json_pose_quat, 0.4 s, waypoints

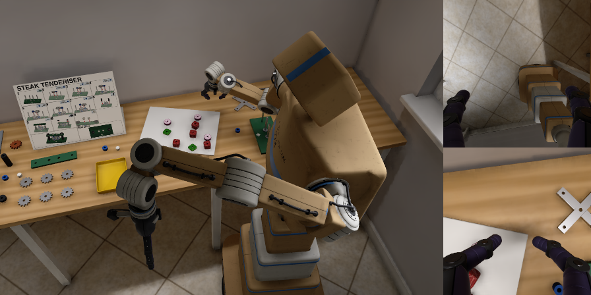R 264 -616 113, -1 -34 -94, -100 1 1, 41, tips 0 -29 146, 0 29 146. L 483 256 438, 0 0 -100, 0 -100 0, 126, tips 0 75 146, 0 -74 147. Base. Camera 347 701 1336, -6 -63 -77, -100 8 1
{"right": {"position": [0.264, -0.616, 0.113], "rotation": [0.128, 0.693, -0.699, 0.119], "gripper": 0.041, "thumb": [0.000, -0.029, 0.146], "index": [0.000, 0.029, 0.146]}, "left": {"position": [0.483, 0.256, 0.438], "rotation": [0.001, -1.000, 0.000, 0.001], "gripper": 0.126, "thumb": [0.000, 0.075, 0.146], "index": [0.000, -0.074, 0.147]}, "base": [0.000, 0.000, 0.000]}

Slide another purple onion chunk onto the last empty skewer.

{"right": {"position": [0.340, -0.582, 0.086], "rotation": [0.131, 0.647, -0.743, 0.113]}, "left": {"rotation": [0.000, -1.000, 0.000, 0.002]}}
